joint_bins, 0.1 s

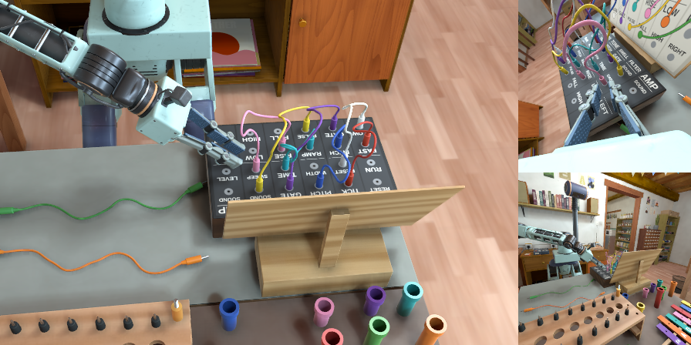R joints 67 79 86 126 -53 36 -32, 446 179 111, 12 76 -63, 96 -24 -11, 20. Torso joints 263. Base. Camera 1192 105 933, -64 11 -76, 11 99 5

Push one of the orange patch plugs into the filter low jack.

128 123 130 123 135 137 146 38 129 128 128 128
